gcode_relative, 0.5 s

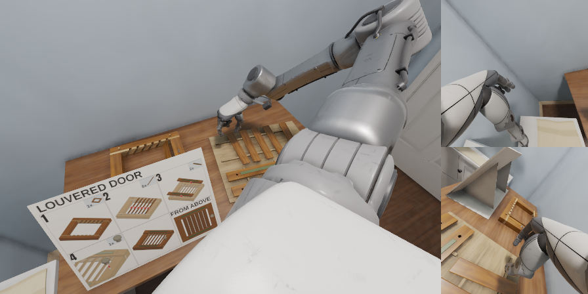R 396 -530 127, 0 0 -100, 61 79 0, 28, tips 14 20 134, 16 81 136, 7 47 80, -11 43 71. L 583 304 579, 0 0 -100, -100 0 0, 104, tips 9 10 133, 25 -112 135, 6 -113 135, -11 -113 131. Base. Head -54 50. Camera 100 -63 691, 38 -52 -77, -81 -59 0

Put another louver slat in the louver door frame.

T1 G91 G1 X-17.6 Y-19.3 Z-48.1 A1.1 B-0.4 C2.8 S27.8
T2 G91 G1 X-0.2 Y-0.1 Z0.1
